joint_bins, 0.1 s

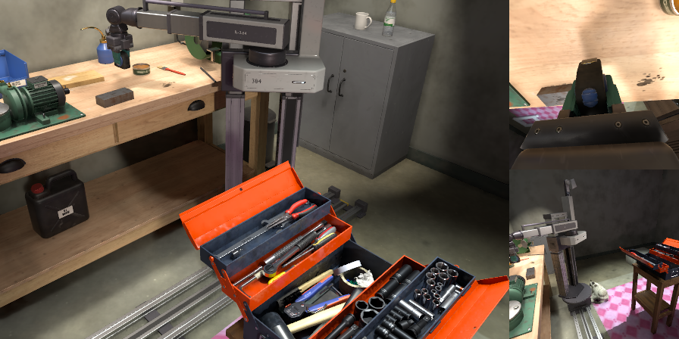R joints 107 115 115 0 -90 24, -134 -602 302, 0 0 -100, -75 66 0, 32. Torso joints 716. Base. Camera 1835 -116 950, -86 4 -51, 3 100 4

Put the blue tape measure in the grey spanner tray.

125 126 126 128 128 131 3 128 128 128 128
